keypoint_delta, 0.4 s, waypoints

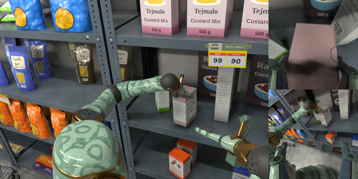R 160 393 441, -21 35 91, 92 38 7, 83, tips 0 -50 96, 0 49 97. L 165 550 880, 44 71 55, 78 0 -62, 57, tips 0 35 97, 0 -34 99. Camera 697, -5 49 87, 99 10 0

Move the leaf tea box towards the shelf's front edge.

R500500500500500500500500500 L500509501487500509511500490t500466492i500550477
